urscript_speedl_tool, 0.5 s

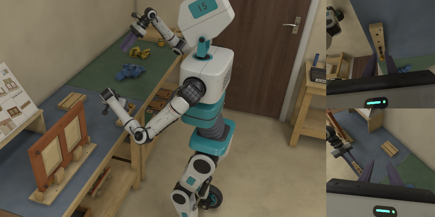R -218 813 1834, -62 74 -25, -38 -1 92, 44. L -214 1112 1627, 22 76 61, -94 0 33, 28. Base. Camera 1194, 1 56 83, 100 -2 0

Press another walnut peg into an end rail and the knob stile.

speedl(in_tool([0.000, 0.000, 0.000, 0.00, 0.00, 0.00]), a=5) # right
rq_move(168) # right
speedl(in_tool([0.001, 0.000, 0.040, 0.00, 0.00, 0.00]), a=5) # left
rq_move(200) # left
set_base([0.000, 0.000, 0.000])
